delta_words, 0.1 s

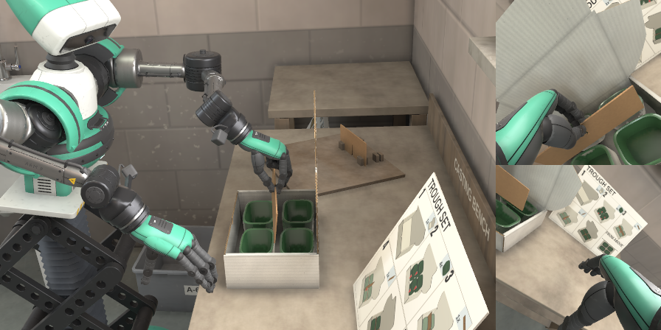R -166 668 958, 0 100 0, 100 0 -9, 96, tips 15 -12 123, 21 106 124, 4 106 125, -13 107 122, -28 104 102. L 17 669 1289, 9 100 0, -99 9 8, 0, tips 15 -41 123, 23 -53 125, 6 -52 125, -10 -42 56, -22 -42 51. Base. Camera 832, -3 43 90, 100 6 0

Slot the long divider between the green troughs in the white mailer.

R right 0 tipaway 0 L near 10 tipaway 0t504464478i496521490m498520487r500500500l500500500
